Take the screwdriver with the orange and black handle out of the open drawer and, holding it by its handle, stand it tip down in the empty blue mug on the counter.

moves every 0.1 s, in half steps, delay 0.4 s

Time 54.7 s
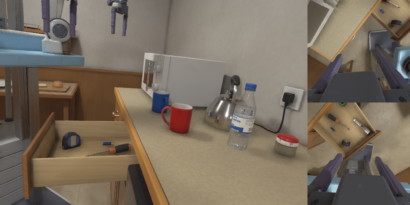C514 R420498421500600500450500413080e350411413 L447487531500600500450500413080e386410493

hold
R506512503498496500500
R513532507498490498500
R526560517494480495500
R538586522493470493500
R545602529493464491500
R549612531493462491500
R553612533495462489500
R555614534495462489500
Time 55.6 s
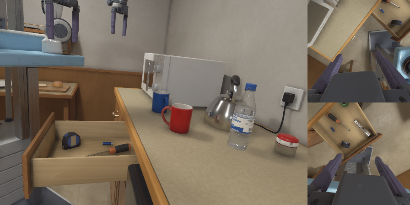C514 R423505422502600498457499410080e354412414 L447487531500600500450500413080e386410493

R555614534497462488500
R555614536499462486467
R555614538501464486500
R557614536504464484500
R557614536504466484500
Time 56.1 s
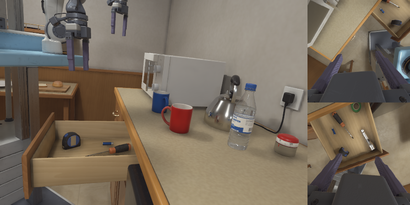C514 R434530429509599494484496401080e372418419 L447487531500600500450500413080e386410492

R557614536506466482500
R555612538506468481500
R555614538508468479500
R553614537510468477500
R553614535510468477500
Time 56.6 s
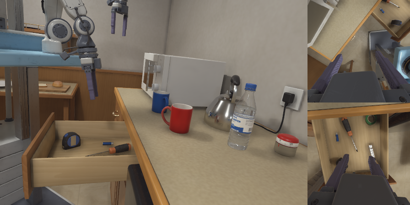C514 R446555437520598499510497401047e391430426 L447487531500600500450500413080e386410492

R553614533513470475500
R553614533513472473500
R545608531515476473500
R540596526515478473500
R530578519512482477500
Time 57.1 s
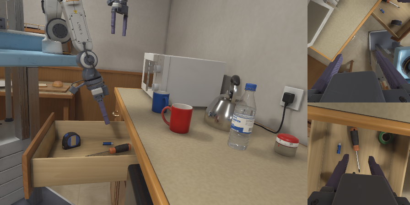C514 R457580445533594512534499406047e407450430 L447487531500600500450500413080e386410492

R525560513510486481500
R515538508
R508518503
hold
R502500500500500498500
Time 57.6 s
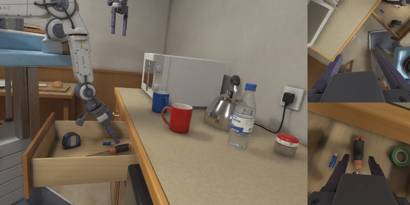C514 R466602451546584527550500413047e417475430 L447487531500600500450500413080e386410492

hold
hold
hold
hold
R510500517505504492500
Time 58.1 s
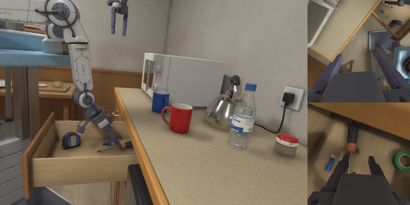C514 R467605451549582530552500415047e419482429 L447487531500600500450500413080e386410493

R518502536510508485500
R527508553512512477500
R530512559515512475500
R527514551512512477500
R520512538510508481500
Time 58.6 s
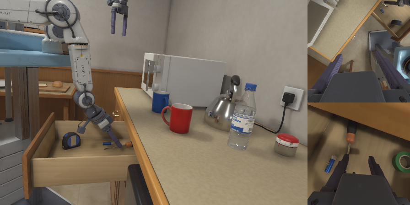C514 R468605453551580530551500414047e419482429 L447487531500600500450500413080e386410493

R510506523507506489500
hold
hold
R500500500
hold
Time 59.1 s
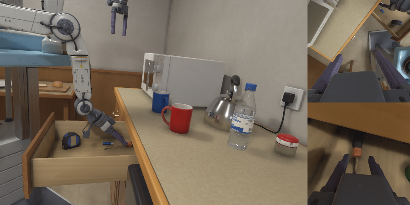C514 R474608463566568532544500410047e417492438 L447487531500600500450500413080e386410493

R502502500
R512510505498494498500
R521520512498490500500
R527526515500490500500
R523524514
R517518510
R511512507
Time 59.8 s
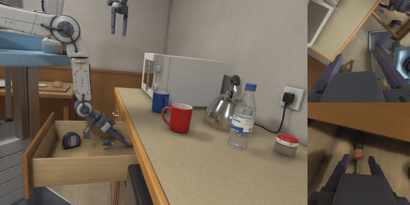C514 R475609464567567533544500410047e417494438 L447487531500600500450500413080e386410493

hold
hold
hold
R500500500500500500460
R500500500500500500460
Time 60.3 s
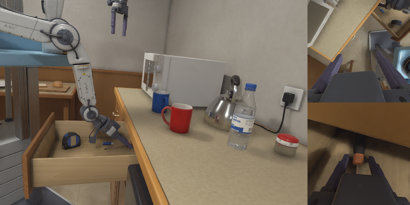C514 R480613467565567535548500412047e417500438 L447487531500600500450500413080e386410493

R500500500500500500468
hold
R498498498
R485496484
R471494467
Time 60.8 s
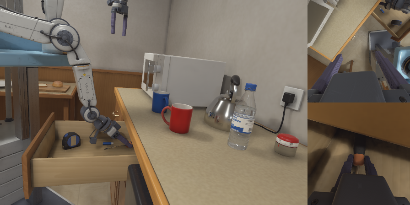C514 R480614467565567535548500412026e417501438 L447487531500600500450500413080e386410493

R449494445
R435496429
R433498427
R442502436
R458504454
R471504469500500500521
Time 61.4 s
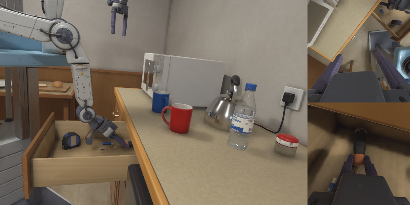C514 R475613462565567535547500412026e418499435 L447487531500600500450500413080e386410493

R484504482
hold
hold
R500500502
R508496505495500506500
